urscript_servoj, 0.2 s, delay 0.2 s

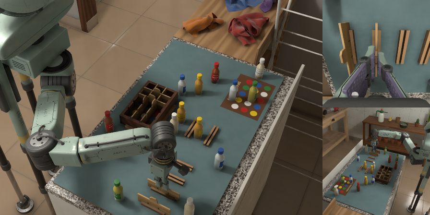R joints 62 99 -79 94 100 -100 -146, 735 -129 75, 0 0 -100, 0 100 0, 3. Torso joints 613. Base. Camera 1096 -781 1273, -33 58 -74, 87 49 0
servoj([1.0812, 1.7227, -1.3823, 1.6450, 1.7386, -1.7500, -2.5440])
rq_move(248)
set_torso([0.613])
set_base([0.000, 0.000, 0.0000])

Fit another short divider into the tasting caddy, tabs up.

servoj([1.0682, 1.7643, -1.3233, 1.6136, 1.7803, -1.8096, -2.5428])
rq_move(255)
